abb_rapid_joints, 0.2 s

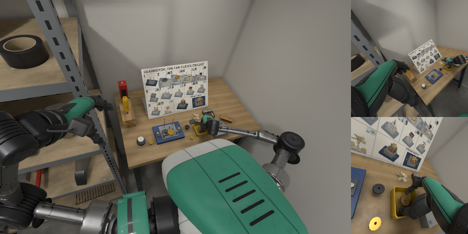R joints 100 62 -97 127 42 -83 94, 507 -206 31, 12 0 -99, 92 -38 11, 66, tips 21 15 125, 23 68 128, 4 123 122, -14 121 116, -33 115 95. L joints 120 71 -28 112 115 -110 52, 276 253 458, 14 -36 -92, -96 17 -21, 90, tips 15 6 124, 21 -99 125, 4 -100 125, -12 -100 122, -28 -100 105. Torso joints 213. Base. Camera -24 163 850, 60 -21 -77, -21 -97 11
T_ROB_R: MoveAbsJ [99.9,61.7,-97.4,127.2,42.2,-83.0,94.3], vmax, fine, tool0;
T_ROB_R: g_MoveTo 65.9;
T_ROB_R: Set_thumb [21.3,14.9,125.0];
T_ROB_R: Set_index [22.8,68.1,127.8];
T_ROB_R: Set_middle [4.3,123.5,121.6];
T_ROB_R: Set_ring [-14.1,121.1,116.3];
T_ROB_R: Set_little [-33.0,114.7,94.6];
T_ROB_L: MoveAbsJ [120.5,71.1,-28.4,111.7,114.6,-110.3,51.9], vmax, fine, tool0;
T_ROB_L: g_MoveTo 90.2;
T_ROB_L: Set_thumb [15.3,5.7,124.4];
T_ROB_L: Set_index [20.8,-99.4,125.3];
T_ROB_L: Set_middle [4.1,-99.6,125.3];
T_ROB_L: Set_ring [-12.4,-100.0,121.7];
T_ROB_L: Set_little [-28.2,-99.8,104.8];
Set_torso [212.8];
Set_base [0.0,0.0,0.0];

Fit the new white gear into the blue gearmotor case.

T_ROB_R: g_MoveTo 63.2;
T_ROB_R: Set_thumb [20.9,19.4,125.1];
T_ROB_R: Set_index [21.8,71.1,127.3];
T_ROB_R: Set_middle [4.4,122.9,121.5];
T_ROB_R: Set_ring [-14.3,120.4,116.7];
T_ROB_R: Set_little [-33.2,114.7,95.3];
T_ROB_L: g_MoveTo 90.3;
T_ROB_L: Set_thumb [15.3,4.8,124.2];
T_ROB_L: Set_middle [4.1,-99.4,125.3];
T_ROB_L: Set_ring [-12.5,-99.8,121.7];
T_ROB_L: Set_little [-28.2,-99.7,104.9];
Set_base [-0.2,-0.1,0.0];
